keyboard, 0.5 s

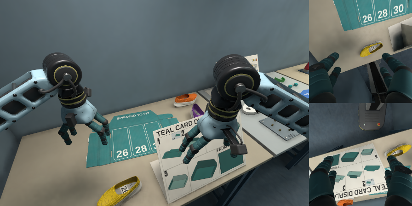R 145 347 247, 0 100 0, -99 0 -14, 112, tips 19 -66 131, 19 66 131, -19 66 131, -19 -66 131. L -206 363 310, 0 100 0, 100 0 0, 92, tips 19 54 131, 19 -54 132, -19 -54 132, -19 54 132. Base. Head -8 37. Camera 668, 0 60 80, 100 0 0

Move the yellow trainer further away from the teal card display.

L> d62 f66 s24 e36 x7 thumb 0 -1 -2 index 0 -3 -3 middle 0 -3 -3 ring 0 3 -3
